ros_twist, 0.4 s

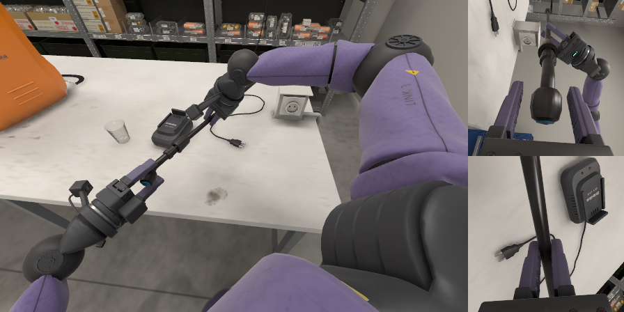R 444 -250 176, 48 20 -85, 81 28 52, 11. L 362 -56 178, 33 -94 -3, -4 -5 100, 48. Camera 97 -51 475, 51 -41 -75, -63 -78 0

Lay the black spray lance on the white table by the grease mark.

right_twist: {linear: {x: 0.002, y: -0.001, z: 0.002}, angular: {x: 0.03, y: -0.04, z: 0.00}}
right_gripper: {position: 0.000}
left_twist: {linear: {x: 0.000, y: 0.006, z: 0.000}, angular: {x: -0.33, y: 0.77, z: 0.01}}
left_gripper: {position: 0.048}
